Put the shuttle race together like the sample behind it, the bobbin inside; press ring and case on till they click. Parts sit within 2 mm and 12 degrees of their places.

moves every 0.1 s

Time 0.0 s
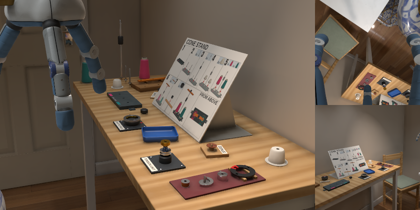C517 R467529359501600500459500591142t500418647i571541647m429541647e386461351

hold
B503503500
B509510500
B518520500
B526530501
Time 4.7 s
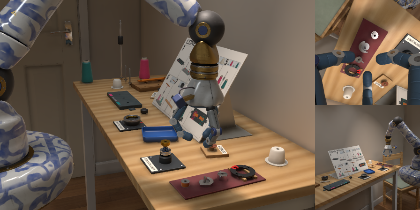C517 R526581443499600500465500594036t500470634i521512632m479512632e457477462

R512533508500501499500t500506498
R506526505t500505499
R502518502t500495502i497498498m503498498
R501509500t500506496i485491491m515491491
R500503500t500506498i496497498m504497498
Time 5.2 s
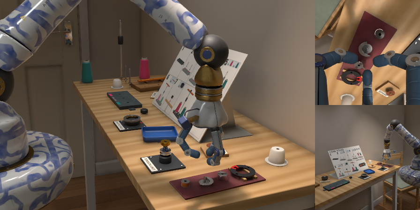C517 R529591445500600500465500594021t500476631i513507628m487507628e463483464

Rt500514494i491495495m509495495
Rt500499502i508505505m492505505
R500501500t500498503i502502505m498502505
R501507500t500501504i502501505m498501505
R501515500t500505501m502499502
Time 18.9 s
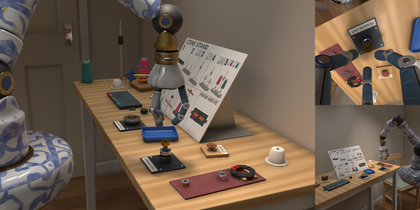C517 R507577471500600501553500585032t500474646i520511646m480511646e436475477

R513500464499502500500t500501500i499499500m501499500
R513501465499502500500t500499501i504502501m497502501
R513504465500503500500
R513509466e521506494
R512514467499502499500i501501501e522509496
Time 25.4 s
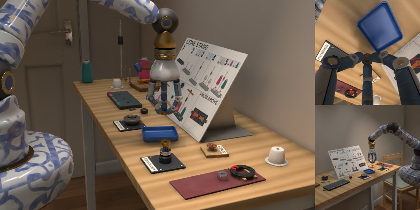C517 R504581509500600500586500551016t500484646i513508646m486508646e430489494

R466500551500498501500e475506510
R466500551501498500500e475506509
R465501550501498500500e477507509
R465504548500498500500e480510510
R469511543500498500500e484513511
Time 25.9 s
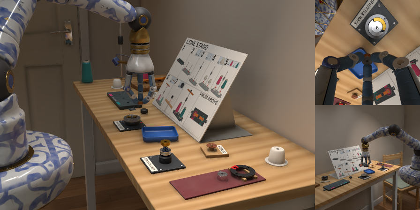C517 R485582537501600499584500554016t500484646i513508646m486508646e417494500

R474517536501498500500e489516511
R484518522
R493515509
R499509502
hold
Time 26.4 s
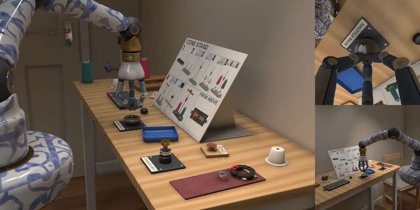C517 R479590545500600500583500556016t500484646i513508646m486508646e414499504

hold
hold
hold
R500506499
R500511499
R501513499
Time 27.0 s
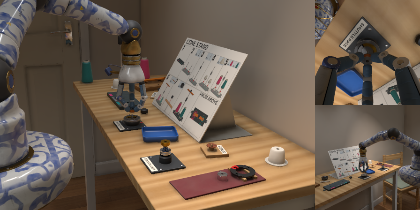C517 R479593545500600500583500556016t500484646i513508646m486508646e415500504

R500513500
R500511500
R500509500
R500505499
R500502500
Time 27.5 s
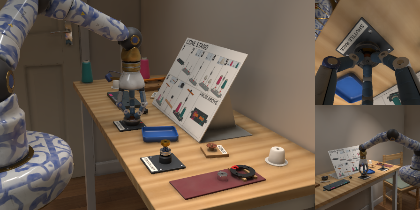C517 R479597545500600500583500556016t500484646i513508646m486508646e415502505

R500500500
hold
Rt500502499i497498499m505498498
Rt500501500i499499500m502499500
Rt500499500i500501500m499500500
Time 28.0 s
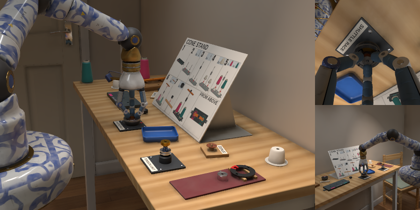C517 R479598545500600500583500556017t500483646i514508647m486509647e415502505

Rt500499500i501501500m499500500
Rt500498499i501501499m498501499
Rt500497500i502501500m498501500
Ri502501500m498501500
Ri502501500m498501500
R500499500t500498500i504502500m497502500
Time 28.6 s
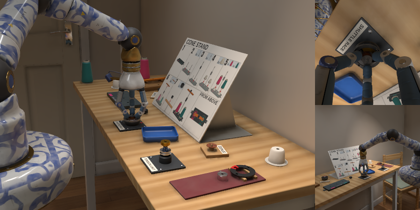C517 R479597545500600500583500556023t500480646i516509646m483510646e415502505

R500493499500499500500t500492500i508505500m493504500
R502485498500498500500t500487500i512507500m489507500
R507474492500497500500t500483500i515509500m485509500e500489494
R513466485500497500500t500484500i515508500m486508500
R522469473500496501500t500490500
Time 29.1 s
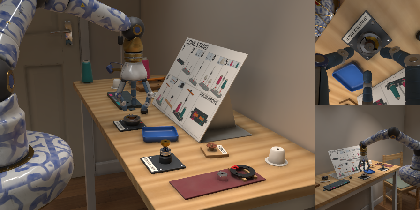C517 R482587541501600500581499559059t500462646i532519646m468519647e416497502

R532477462500496501500
R537488457499496500500e522488489
R538495456499495500500e523494492
R538499455500495500500e526496492
R539500454500496500500
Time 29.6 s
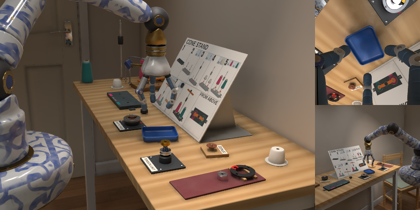C517 R501581519500600501575500566069t500457647i537521646m463521646e428491496

R538500454499496500500
R538499455499495500500
R538499455500495499500e532502488
R539500454500496499500e532505488
R539500455500496500500e534506486
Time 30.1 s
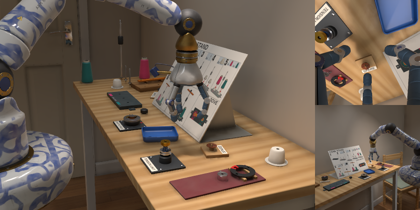C517 R522581494500600500570500572070t500457647i537521646m463521646e446491489

R538500455500496500500e535508484
R538500455500496499500
R538500455500495499500
R538503455499495500500
R537508456499496499500e535518478
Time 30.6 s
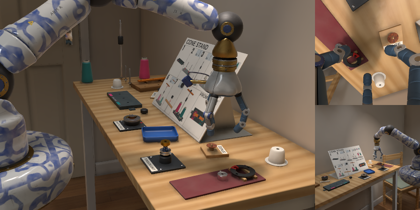C517 R543581469499600500563501578070t500457647i537521646m463521646e466496478

R532516463500496499500e531521481
R525523471500496499500
R514523483
R505517493500499499500
R501508499
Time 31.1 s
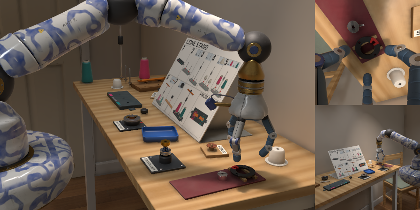C517 R554591456500600500559500581070t500457647i537521646m463521646e478505470

hold
R500500500
hold
R500501500
R500505501
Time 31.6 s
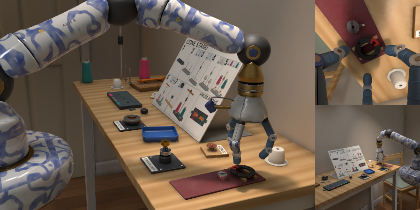C517 R554592456500600500559500581070t500457647i537521646m463521646e478506470

R499511501
R499518500
R499523500
R500520500
R500513500
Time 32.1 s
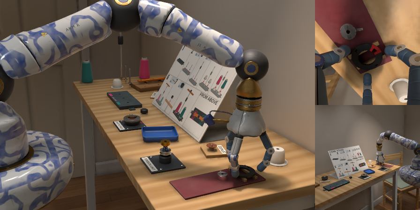C517 R554602456500600500559500581070t500457647i537521646m463521646e479510471

R500506499
hold
hold
R499500500t500503500i498499500m502499500
Rt500508500i493496500m507496500
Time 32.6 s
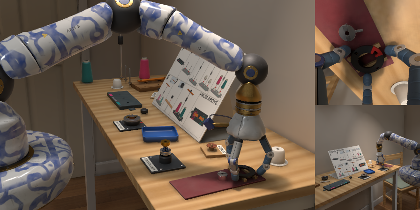C517 R554603456500600500559500581067t500459647i537521646m464521647e480510471

R500500500t500512500i490494500m510494500
Rt500501500i498499500m502499500
Rt500504499i494497499m506497499
Rt500508497i489494496m511494496
R500499500t500511497i486492496m514492495
R500494500e499500502
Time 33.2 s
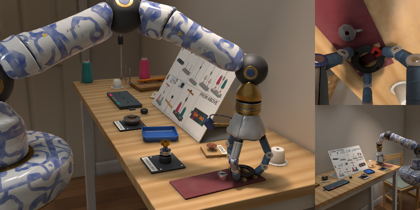C517 R554603456500600500559500581057t500464646i532518646m469518646e480510471

R500488500
R500484500
R500483500
R500489500
hold
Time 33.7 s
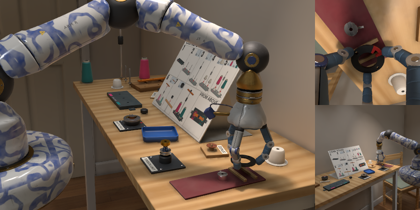C517 R554596456500600500559500581057t500464646i532518646m469518646e478507471

hold
R499493501500503500500
R498485502500507500500
R493474508500514500500
R486468517500520500500
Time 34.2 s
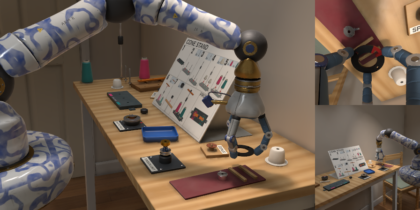C517 R552588458500600500571500571057t500464646i532518646m469518646e476504472

R475471529500523500500e472483522
R466480539500524501500e465485528
R463489544500525501500e462488529
R462496545500526500500e462491528
R462500545500526500500e462495527
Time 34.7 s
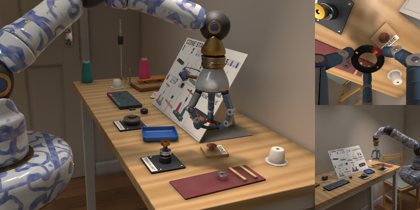C517 R534581480501600500595499531057t500464646i532518646m469518646e457496486

R461500545500525501500e462497524
R461500545500525501500e462500522
R461500545500526500500e462502520
R461500545500526500500e462503518
R462499545500526501500e464505516
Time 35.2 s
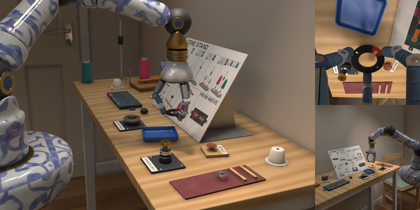C517 R512581505501600500599499484057t500464646i532518646m469518646e436496498

R462500545500525501500e465507514
R462500546500525500500e465508512
R461500545500526500500e466510511
R462501545501526500500e469511510
R462504545501526500500e472513509
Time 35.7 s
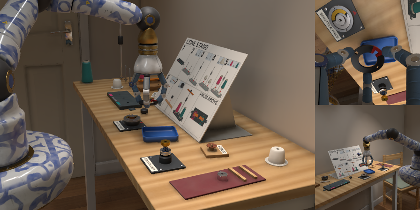C517 R491581530500600500580499440057t500464646i532518646m469518646e417501505

R464509543501525500500e475517509
R469519535500523501500
R477526527500520501500
R488524515501515500500m513494496
R496518505501509500500
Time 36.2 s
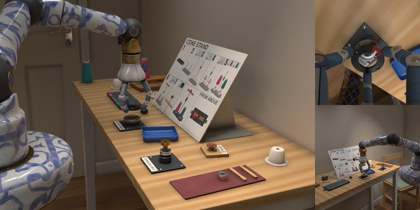C517 R479592545500600500553500415057t500464646i532518646m469518646e408511509

R499509500501504500500
R500503500
hold
hold
R500504500500500500500
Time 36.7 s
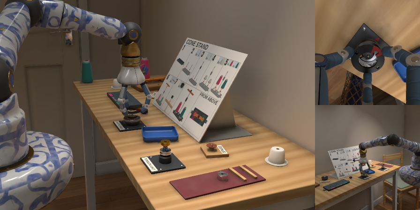C517 R479594545500600500552500414057t500464646i532518646m469518646e408512510

R500509499
R500510499
R500509499
R500507500
R500506500
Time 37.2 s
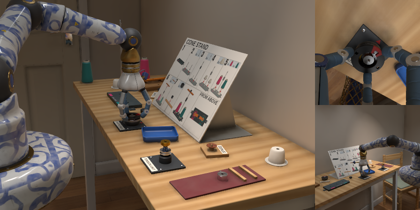C517 R479599545500600500551500414057t500464646i532518646m469518646e408514510

hold
hold
R500500500
Re499504502
hold
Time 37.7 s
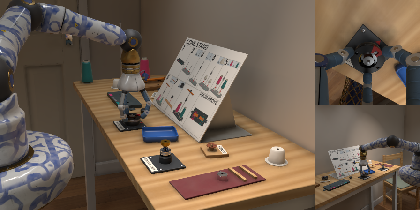C517 R479599544500600500551500414057t500464646i533518646m469518646e408515511

hold
Rt500507498i489495497m509495498
Rt500502499i496498499m503498499
Rt500499500i501500500m499500500
Rt500499500i501500500m499501500
Rt500498500i502501500m499501500
Rt500498500i502501500m498501500
Rt500497500i503502500m497501500
Rt500497500i502501500
Ri501501500m498501500
hold
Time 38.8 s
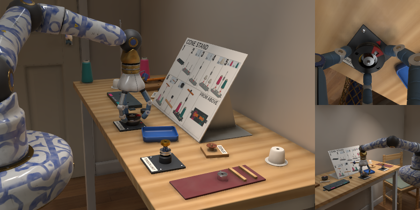C517 R479599544500600500551500414067t500459646i537520646m465520646e408515511

R500499500
R500496500
R501492500t500502500i498499500m502499500
R501491500t500508500i493496500m507496500
R501491500500501500500t500511500i490495500m510494500
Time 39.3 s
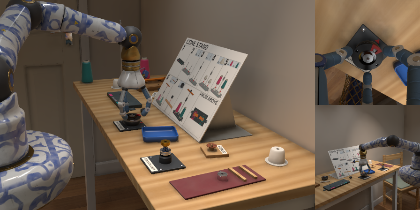C517 R479596545500600500551500414058t500464646i533519646m468518646e408514510

R500494500t500504500i496498500m503498500
Rt500510497i486492496m514492496
Rt500501500i499499500m501499500
Rt500503501i497499501m503499501
Rt500501502i499500502m501500502
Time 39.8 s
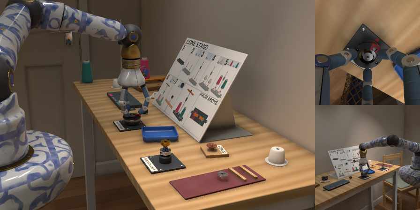C517 R479595545500600500551500414042t500471646i525515646m475514646e408513510

Rt500503501
Rt500505499i494496498m506496498
Rt500514495i483490492m517490492
Rt500501500i499500500m500500501
R500502500t500504499i495497499m505497499
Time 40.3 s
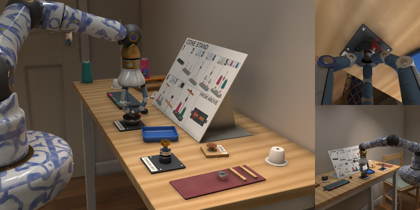C517 R479595545500600500551500414022t500479645i515509644m485509644e408513510

R500505500t500494503i508505504m492505504
R500508500
R500509500i506503502
R500511500m495503501
R500515500t500496501i504502502m494503502
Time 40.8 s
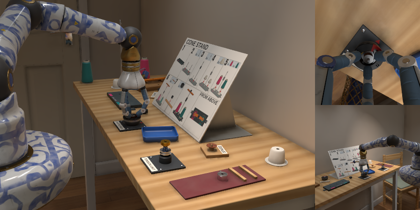C517 R479597545500600501551501414027t500479645i519512645m482511645e408514511

R500516499t500495502i505502502m493503502
Rt500494503m493503503
R500515500t500494503i506502503m492504503
Rt500498501i501500501m499500501
Rt500503500i494496499m505497499
R500513500t500501500i496497499m503498499
R500508500t500495501i503501501m496502501
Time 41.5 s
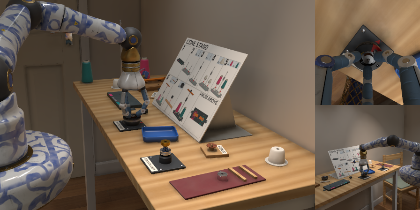C517 R479598545500600502551501414022t500480643i516510644m485509644e408514510

R501498499t500485503i514508503m486508503
R501486498t500482504i517510503m483510503e497496498
R500479499t500485502i516509502m485509502e498494498
R500481500t500494501i507504501m493504501
R500489500t500499500
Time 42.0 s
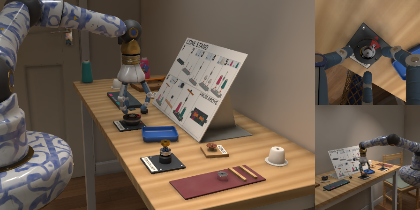C517 R479591545500600500551500414060t500461647i533519647m468519646e407511509

hold
hold
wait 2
Rt500494502i505503501m494503501
Rt500479504i518510503m482510503
Rt500468503i530517502m470517502
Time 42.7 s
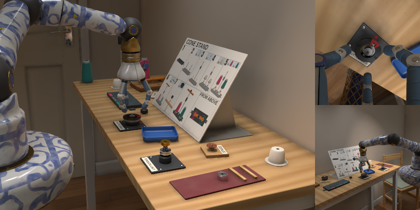C517 R479590544500600500551500414075t500454649i539522649m461523648e407511509

Rt500465498i532518498m469518498
Rt500476496i522513496m478513496
Rt500487497m489506497
hold
hold
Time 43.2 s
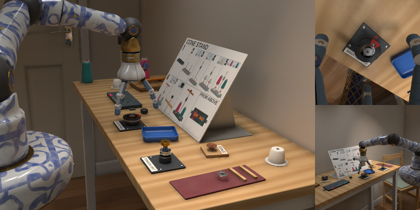C517 R479590544500600500551500414142t500418647i571541647m429541647e407511509

R501493499500499500500t500506500i498499500m502499500
R502485497500497500500t500513500i493496500m508496500
R507478490500495500500i490494500m510494500
R512474482500494500500t500509499i490495499m509495499
R517478473500493500500t500506499i491495499m509495499e508485493
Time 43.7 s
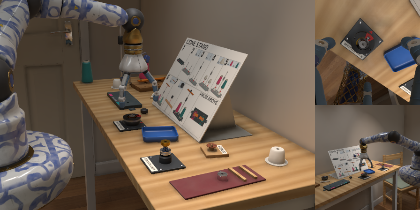C517 R482581540500600500556500417124t500431647i561535647m439535647e409505507

R521485467500492500500t500505500i490494500m510494500e511488494
R523492465499491500500t500505500i489494500m511494500e514489494
R524496464499491500500t500505500i489493500m511494500e516490495
R524498464500492500500t500507500i489494500m510494500e517491495
R523500464500492500500t500508500i489494500m510494500e518493495
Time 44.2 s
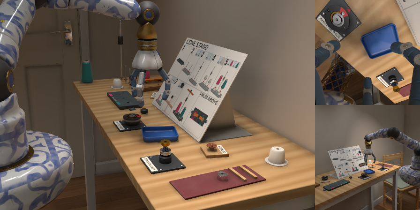C517 R494577522500600500569500427094t500440647i545526646m455526646e416498503

R523500464499492500500t500508500i489494496m511494496
R524500464499492500500t500509500i490494492m510494493
R524500464500491500500t500509500i490494488m510494489
R523500463500491500500t500509499i491494490m510494490e522495493
R523500464499492500500t500511493i497498494m504498494
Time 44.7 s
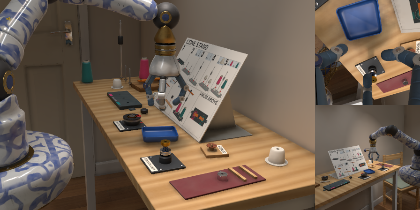C517 R507577502500600500580501440059t500454647i528516635m471517636e428495499

R524500464499492500500t500512489i497498497m503498496
R524499464500492500500t500512488i498499499m502499499
R523499464500492499500t500511493i496498498m502499499e524498489
R523500464500492499500t500512497i485491492m514492492e524501490
R524500464499491500500t500497502i500500501m501500500
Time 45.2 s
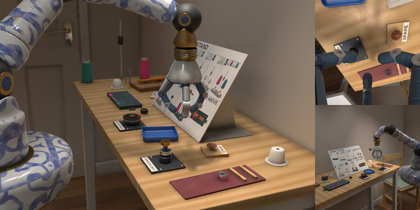C517 R520577482500600500588500453037t500473634i522512630m477513631e442493493

R524500464499491500500t500497499i503502502
R523500464500492500500t500498498i506504503m495503503
R523501464500492500500i503502501m497501501
R523504464500492499500t500501499e527506485
R522510466500492499500
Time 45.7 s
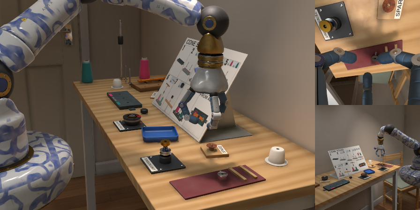C517 R531577464499600500594500466041t500471632i524514632m476514632e457494484

R521516468500492500500
R517525474500492500500
R512530482500493499500
R506526491500495499500
R502518496e506511502
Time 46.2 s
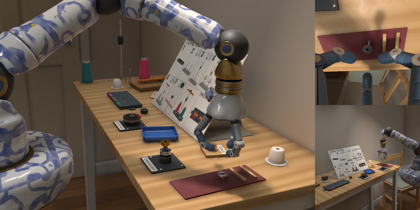C517 R540591450500600500598500481041t500471632i524514632m475514632e469501478

R501509499
hold
hold
hold
R499505500t500501500
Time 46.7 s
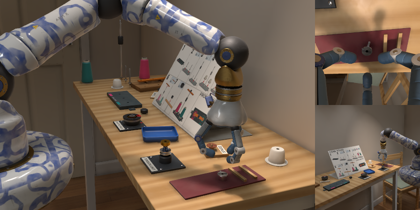C517 R541593450500600500598500481041t500471632i524514632m475514632e470503479

R499512499t500503499i497498499m503498499
R500519499t500503500i498499500m502499500
R500523500t500501500
R499520500500499500500t500503500i497498499m503498499
R500513500t500499500i499500500m501500500
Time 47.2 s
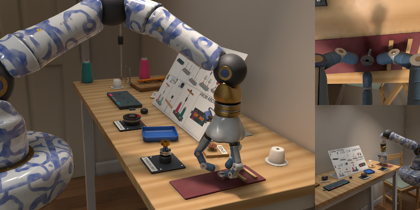C517 R540602450500600500598500481036t500474632i522513632m478513632e472506479

R500507500t500502499i497498499m503498499
Rt500500501i500500501m500500501
Rt500502500i498499500m502499500
Rt500501501i499500501m501500501
Rt500505501i496498501m504498501
hold
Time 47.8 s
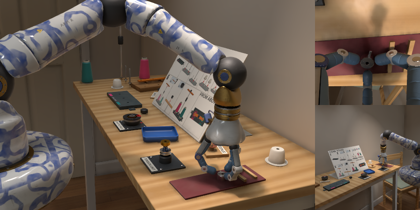C517 R540604450500600500598500481028t500478633i519511633m481511633e472507479

Rt500505500i496497500m504497500
Rt500504500i495497500m505497500
Rt500504500i495497500m505497500
Rt500504500i495497500m505497500
Rt500500499i499499499m501499499
